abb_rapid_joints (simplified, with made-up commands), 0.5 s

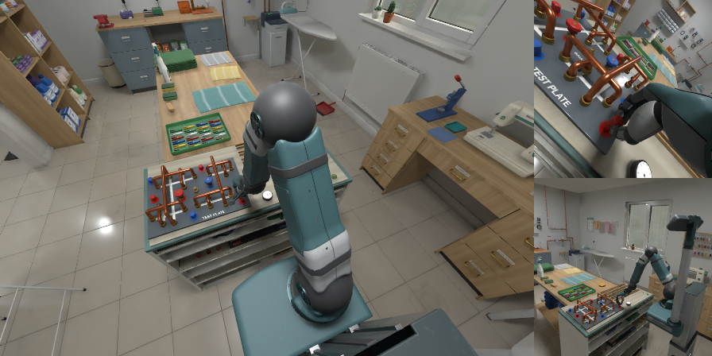R joints -8 28 135 -20 0, 501 78 74, 0 0 -100, 99 14 0, 14, tips 15 31 124, 24 62 125, 6 58 125. Torso joints 727. Base. Head -21 51. Camera 11 146 792, 58 -22 -78, -35 -94 0
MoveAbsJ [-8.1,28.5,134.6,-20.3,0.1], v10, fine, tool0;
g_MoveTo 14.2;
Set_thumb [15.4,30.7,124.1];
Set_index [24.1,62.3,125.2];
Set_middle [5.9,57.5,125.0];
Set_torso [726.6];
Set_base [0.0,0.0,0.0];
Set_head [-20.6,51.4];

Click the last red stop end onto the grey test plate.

MoveAbsJ [-7.5,30.1,134.3,-21.4,-0.1], v20, fine, tool0;
g_MoveTo 0.5;
Set_thumb [15.6,39.9,122.1];
Set_index [23.4,58.2,124.1];
Set_middle [5.7,52.5,122.6];
Set_base [0.2,0.0,0.0];
